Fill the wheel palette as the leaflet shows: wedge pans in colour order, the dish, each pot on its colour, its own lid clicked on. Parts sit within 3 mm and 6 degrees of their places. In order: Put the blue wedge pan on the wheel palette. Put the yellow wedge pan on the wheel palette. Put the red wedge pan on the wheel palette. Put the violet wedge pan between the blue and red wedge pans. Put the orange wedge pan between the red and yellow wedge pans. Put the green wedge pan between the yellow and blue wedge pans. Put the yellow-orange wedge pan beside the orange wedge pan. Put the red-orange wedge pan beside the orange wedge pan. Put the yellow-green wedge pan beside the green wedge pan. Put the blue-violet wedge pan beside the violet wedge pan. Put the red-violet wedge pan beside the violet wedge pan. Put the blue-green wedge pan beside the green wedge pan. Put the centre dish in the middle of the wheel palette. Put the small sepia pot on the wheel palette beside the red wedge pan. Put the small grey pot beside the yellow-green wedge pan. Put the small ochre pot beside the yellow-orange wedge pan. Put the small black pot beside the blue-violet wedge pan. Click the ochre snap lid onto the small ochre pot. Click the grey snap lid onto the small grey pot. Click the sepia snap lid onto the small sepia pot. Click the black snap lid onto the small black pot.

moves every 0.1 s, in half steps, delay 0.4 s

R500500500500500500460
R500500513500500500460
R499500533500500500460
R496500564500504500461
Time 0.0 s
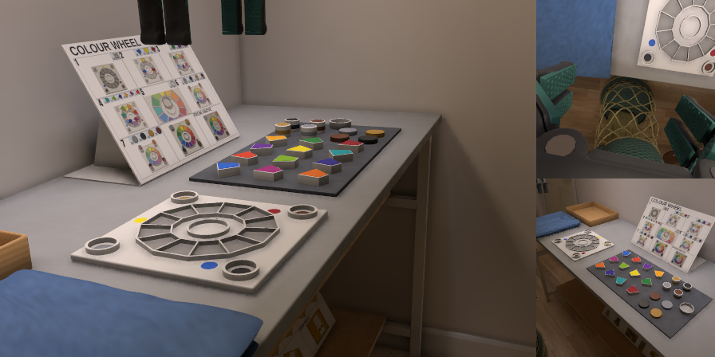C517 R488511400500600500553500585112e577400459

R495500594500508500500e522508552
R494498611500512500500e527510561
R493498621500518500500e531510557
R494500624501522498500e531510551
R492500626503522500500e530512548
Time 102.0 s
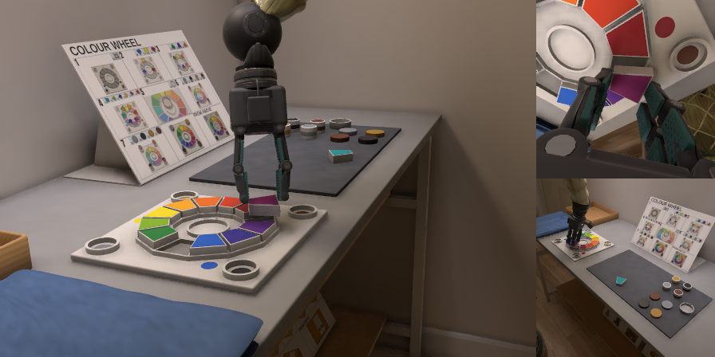C517 R498569454504595469599499510043e575432509

R494508501
R498510499
R500510500
R500510500
R501510498
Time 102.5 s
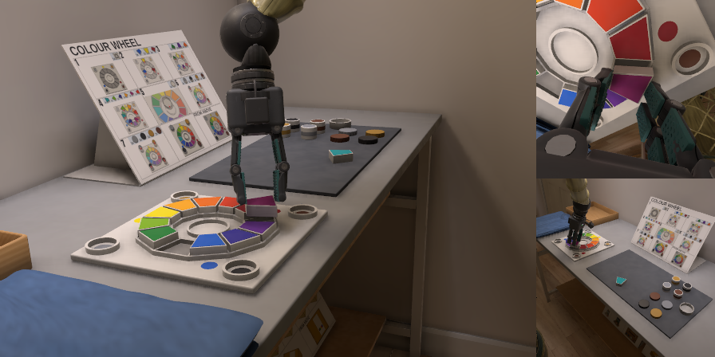C517 R497570454504595470599500511043e574432508

R501510498
R500510500
R500508500
R500508500
R500508500
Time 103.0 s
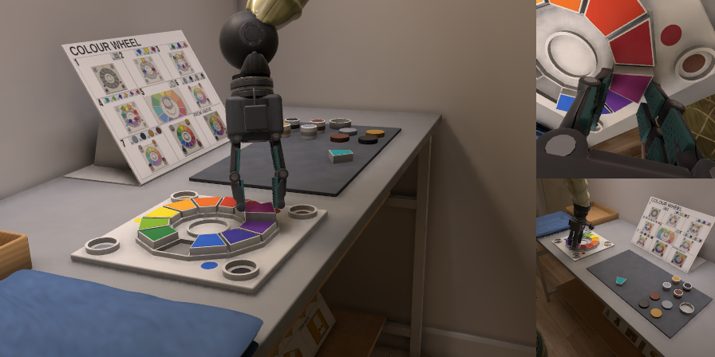C517 R497573454504595469599500511043e572433508

hold
hold
hold
R500500500499500502515
hold
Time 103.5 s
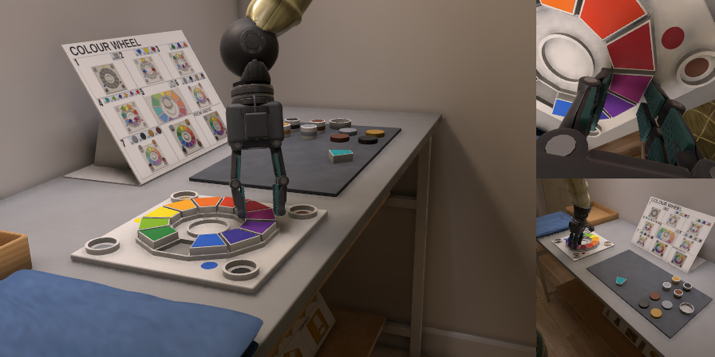C517 R497575454504595470599500511043e571434508

R501500498500500500500
hold
R500494500
R500476503e516492503
R505462509e531486510
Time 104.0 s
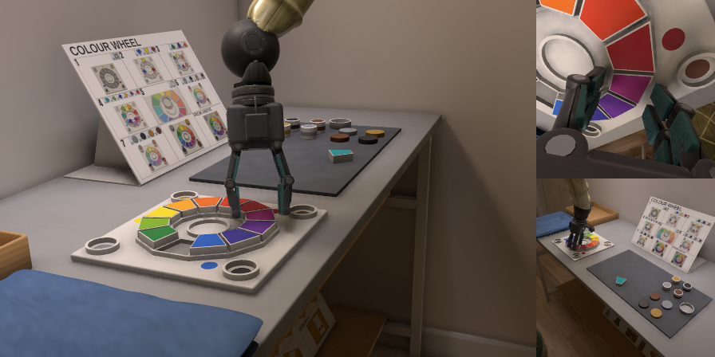C517 R497575455503595469599501511058e571435509

R517462532e547488521
R529472563e563494534
R542482591e580504548
R550488609e590510554
R554494617500502500500e592516552
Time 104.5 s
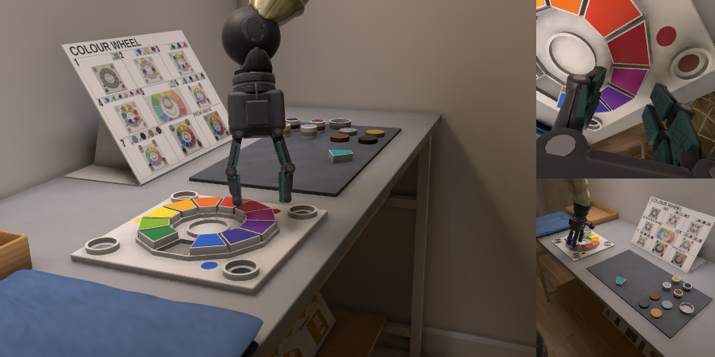C517 R498569458503595469599500511058e578432511

R553498619e590518548
R554500617e587522543
R555500618e585524539
R554500620e581526533
R553500619e577526530
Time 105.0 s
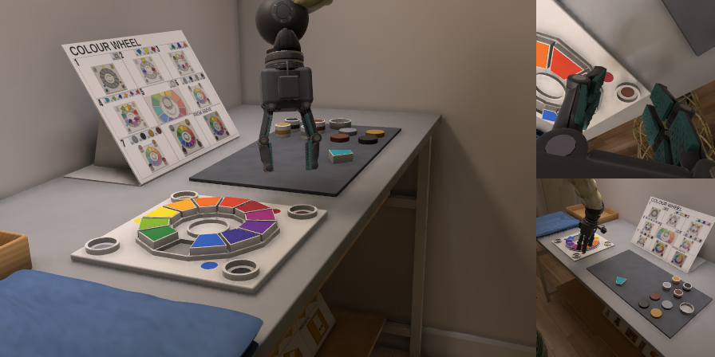C517 R512566487502595469599501510058e602435525

R553500619501502498500e572528526
R552500616e567528522
R550504609e557528519
R545506597e544526516
R536510579e531522513
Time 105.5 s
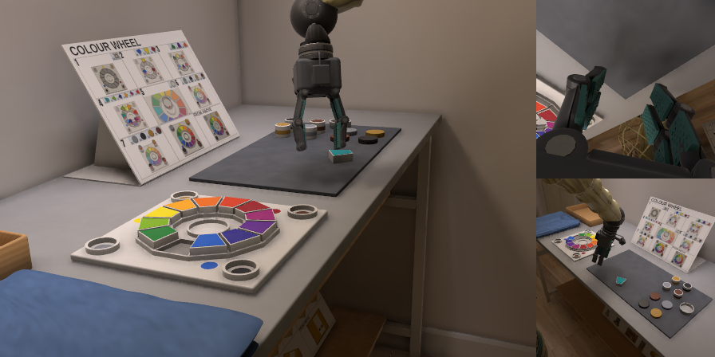C517 R525566516502595468599501510058e621442533

R524512559e518518510
R512520533
R504520511
R502512501
hold
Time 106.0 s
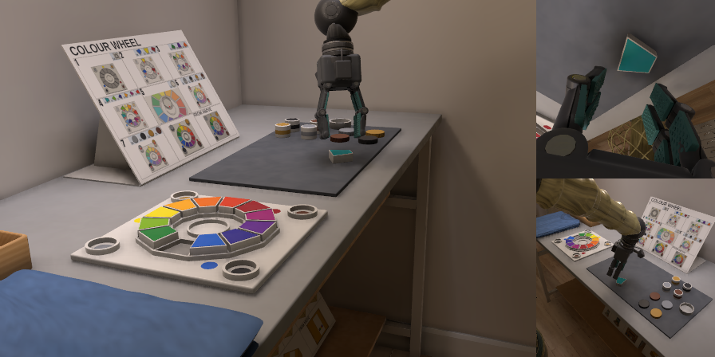C517 R538568543502595468600501509058e637451539

hold
hold
R494504498500502500500
R491508498
R493514499
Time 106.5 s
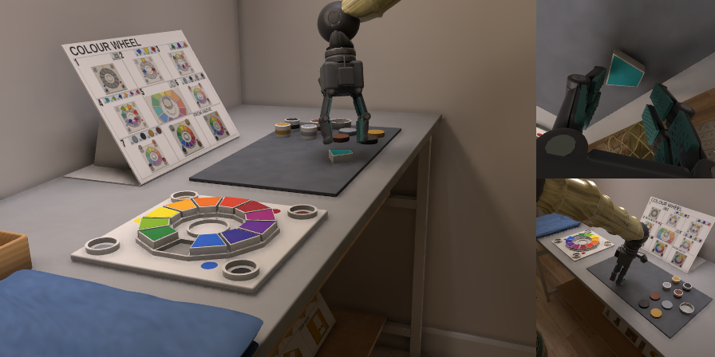C517 R539571545503595469600500509058e636452539

R496516499
R498514499
R498510499
R498506499
hold
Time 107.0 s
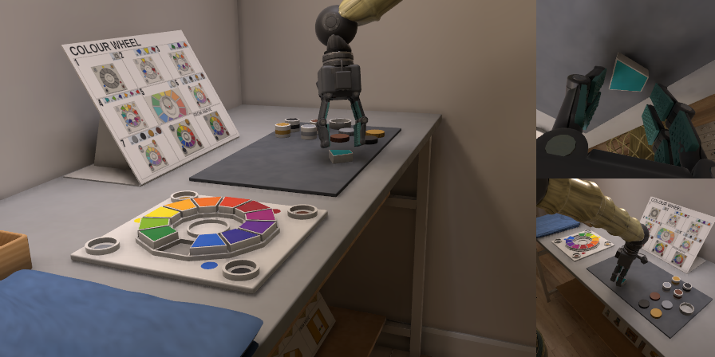C517 R537574545502595469600500509058e634452540

hold
hold
R500498497501500498478
hold
hold
R500500500
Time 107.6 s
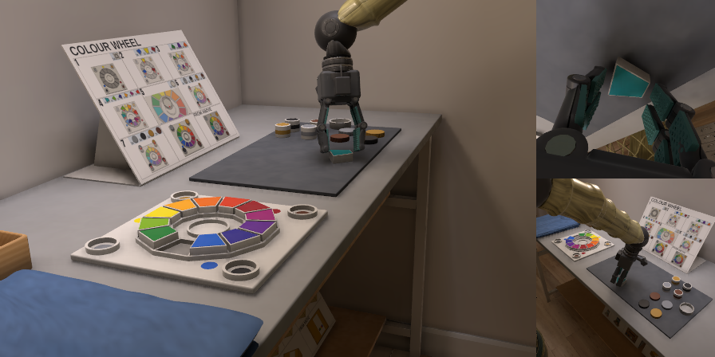C517 R537576545502595469600500509058e633453540

hold
hold
R500488497500500500490
R500466497e517492496
R490450484500498500500
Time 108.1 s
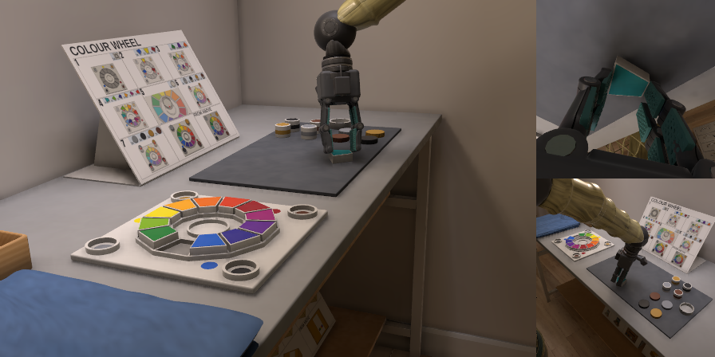C517 R537576545503595469600500509043e632453540

R475444458500494500500
R456452430500486500500e466466482
R444468405500476500500e442472483
R437482394500468500500e423476480
R435492390498466499500e411482479
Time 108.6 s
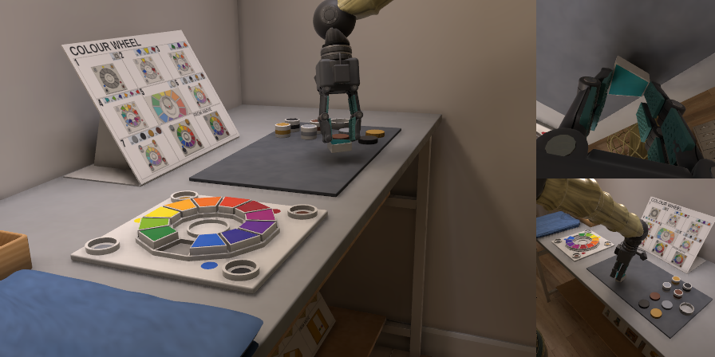C517 R535567541503595469599500511043e633449538

R433496390498466499500e407486478
R431500389499466502500e405490474
R434500388499468502500e405492471
R434500388499468502500e403496467
R433500390499466502500e401498460
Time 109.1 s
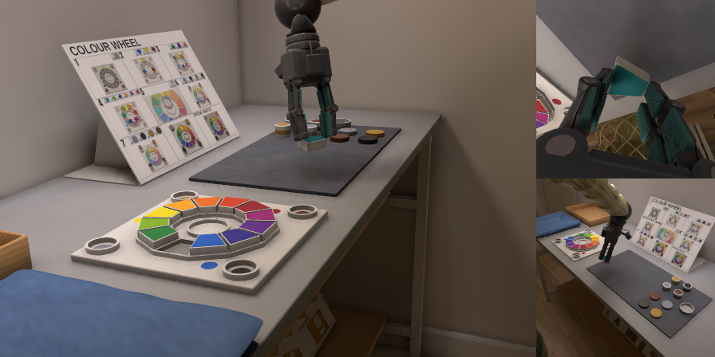C517 R518562513513595472592499538043e612442531

R431500389499466502500e399502456
R433498390499466502500e402504453
R433500390499466502500e401506447
R433500390499466502500e402510443
R431502389500466500500e403514438
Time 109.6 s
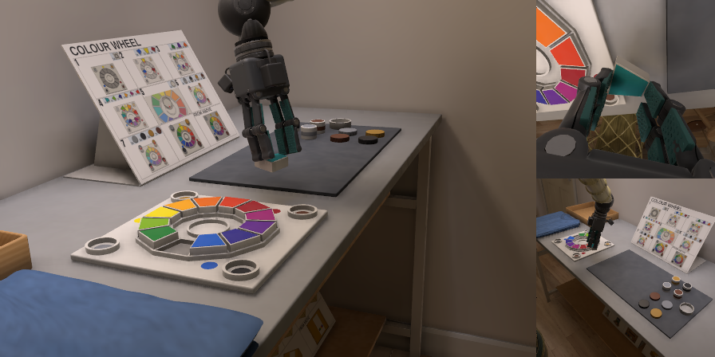C517 R501562486520595477578499563043e590440523

R433502393500468500500e407516437
R438506399499472502500e416520439
R448510413499478502500e429520444
R458516429499486502500e443522453
R470522452499494502500
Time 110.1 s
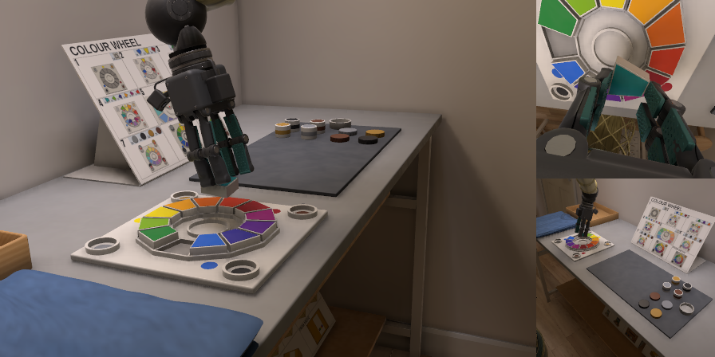C517 R481562453527595485551499586043e557443504

R482524475499498502500
R494522492
R500516500
R500508500
hold
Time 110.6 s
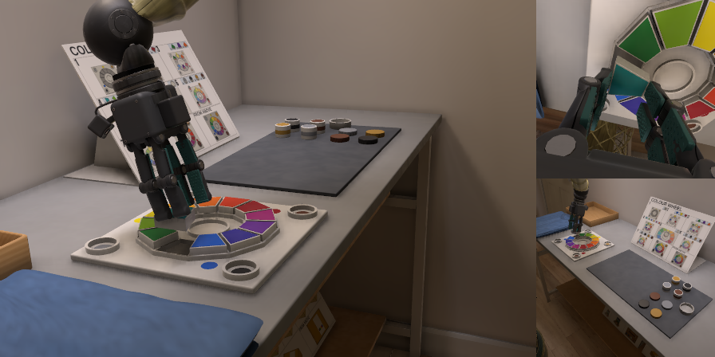C517 R471566436529595488540500592043e544447493

hold
hold
R503500500
R506502499
R505504497
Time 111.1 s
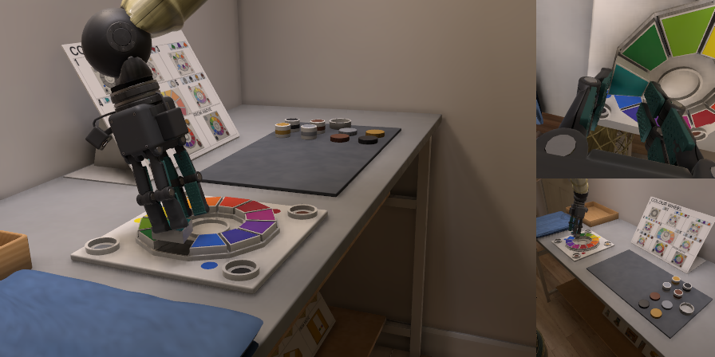C517 R470569435528595488540500592043e542449492

R503506497
R501508498
R500510500
R500510500
R500508500
R501508498
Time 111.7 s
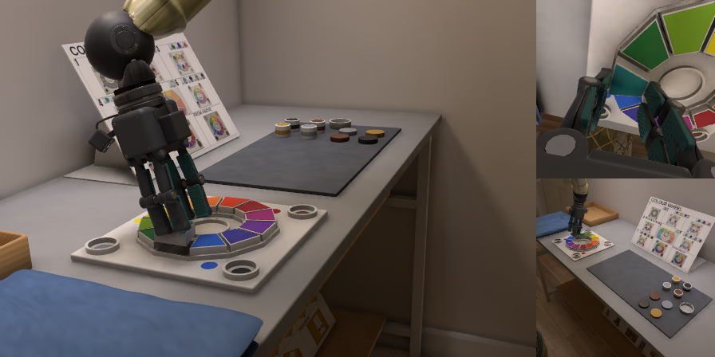C517 R471571435528595488540500592043e542449492

R501510498
R500510500
R500508500
R500506500
hold
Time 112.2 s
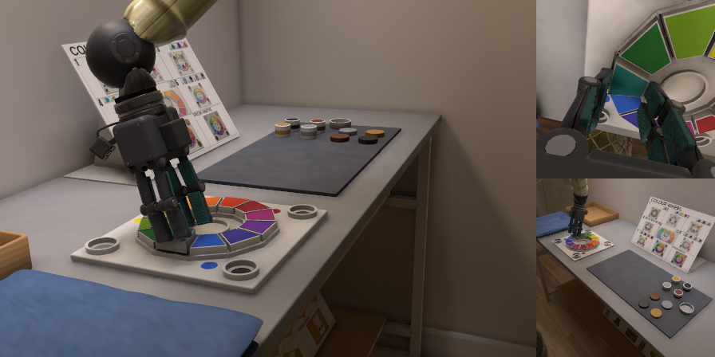C517 R471573435528595488540500592043e541451492

hold
hold
R500500500500500500525
hold
hold
hold
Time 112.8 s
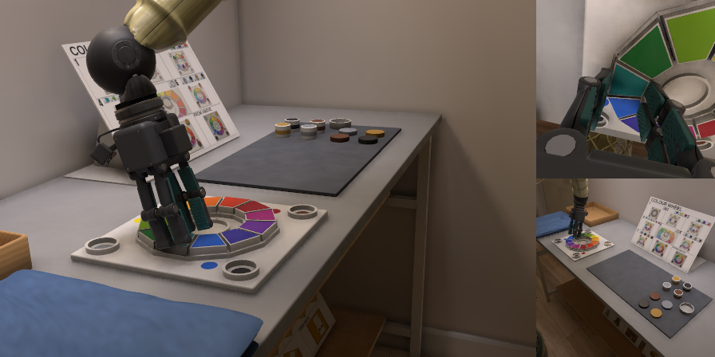C517 R471575435528595487540500592043e540451492

R502490501e503498505
R503470503e512488507
R511464522e524482515
R521472551e539482532
R531482582502502501500e553486549
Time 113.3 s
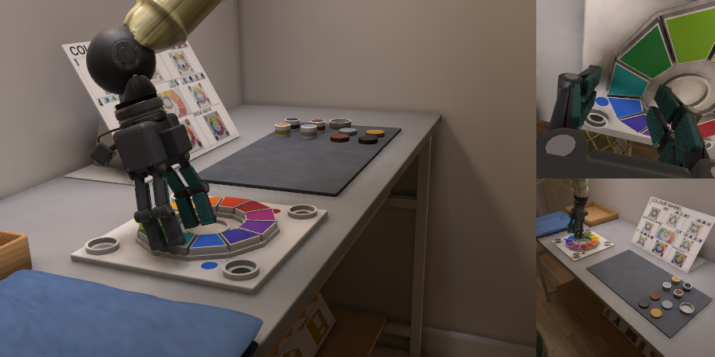C517 R471575435528595487540500592068e541451493

R540490608503504503500e566488562
R547496619502504504500e575490567
R547496619502504504500e578488562
R547500619503504505500e578494559
R546500621503506505500e579496555
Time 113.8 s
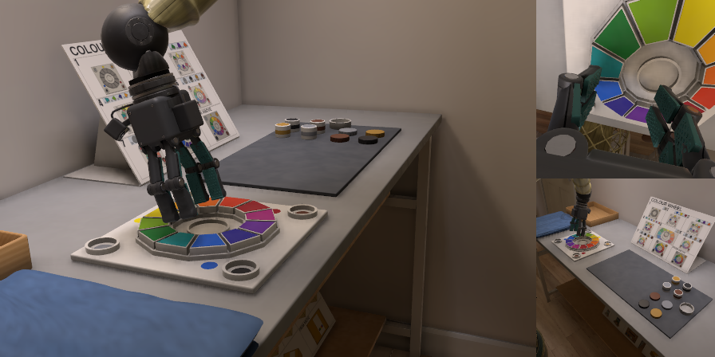C517 R475568446528595488541500591068e549447499

R547498622503506505500e579498552
R546498621503504505500e579502549
R546498621506504505500e580504545
R546500621506506505500e578508541
R546500621505506504500e578510538
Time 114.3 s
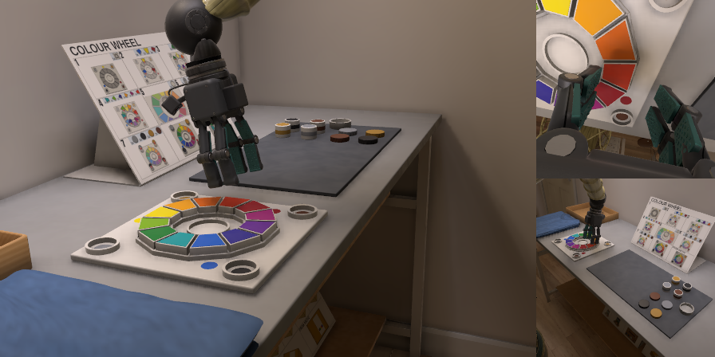C517 R489568482522597488545501589068e575445520

R546498621503506505500e574512535
R546500621503506505500e574514533
R546500621506504505500e571516530
R546498621506504505500e566518526
R544498619506506505500e563520524
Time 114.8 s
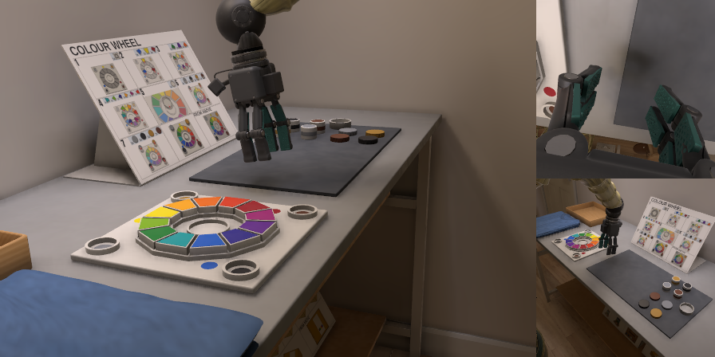C517 R502568516516598490550500587068e597448532

R546500621506506505500e559524523
R546498621505506504500e554524519
R546498621505506504500e548524517
R543498621506504505500e546526517
R544498619506504505500e540526515
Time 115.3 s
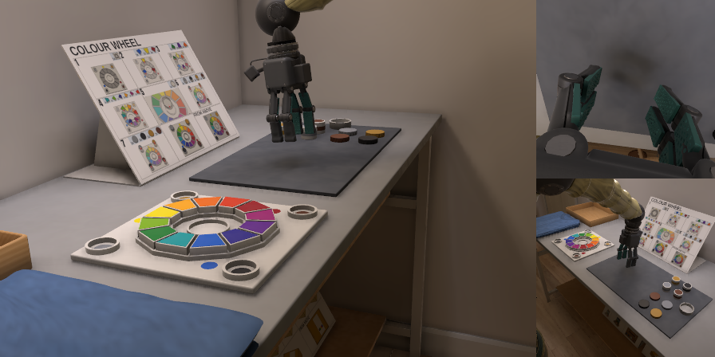C517 R515568549510599493554500584068e616454539

R546500621506506505500e535528514
R546498621506506505500e528530513
R544498619506506505500e521530512
R541500617505504504500e511532512
R541502611505504504500
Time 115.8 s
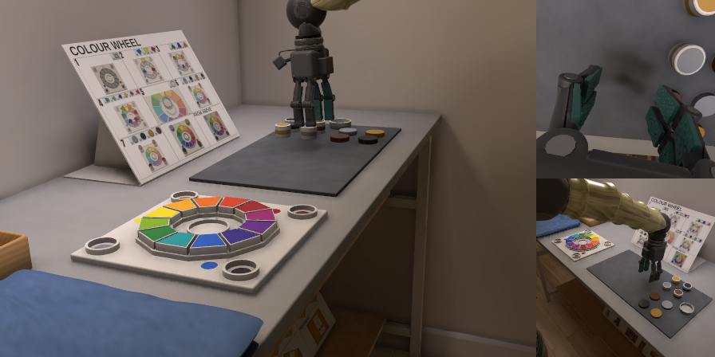C517 R528568583505600496559500581068e628462544

R535506599
R529510581
R518516554
R508520525
R501518506
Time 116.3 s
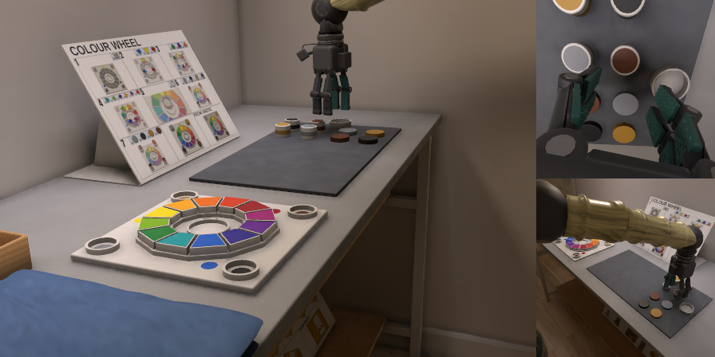C517 R541569614501600499562500578068e631471547

R497506500502500501500
hold
hold
hold
hold
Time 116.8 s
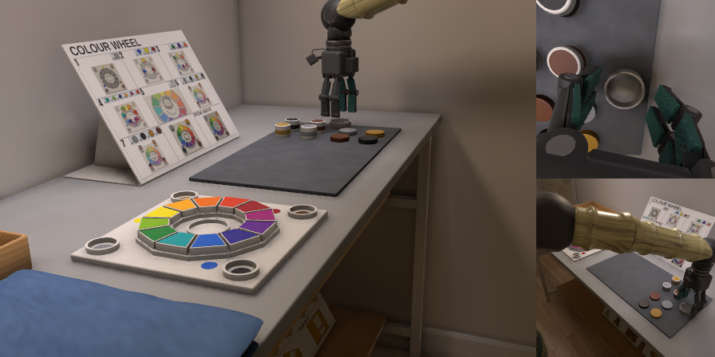C517 R545573625501600499562500578068e628475549

R502504494
R505510494502500501500e513506503
R505514494e513510503
R504518495
R500516497
R498510499
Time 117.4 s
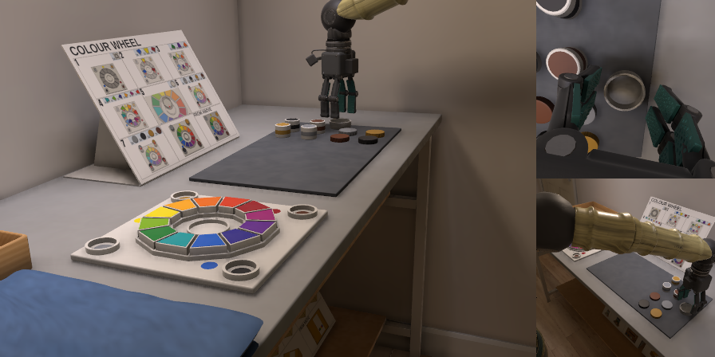C517 R545574624500600500562500578068e630475549

R498504499
hold
hold
hold
R500498497500500500482
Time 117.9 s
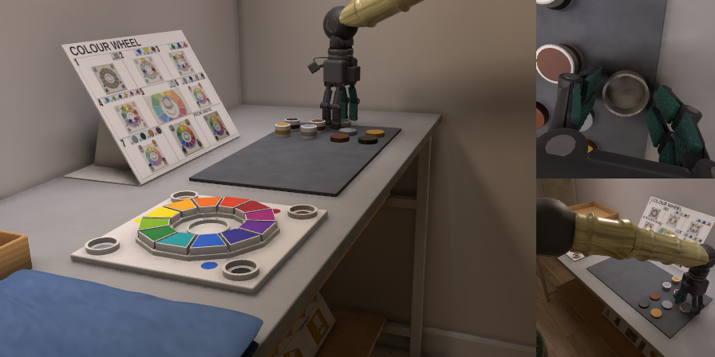C517 R546578624500600500562500578068e630477549

hold
hold
hold
hold
R501498498500500500495
R500486497
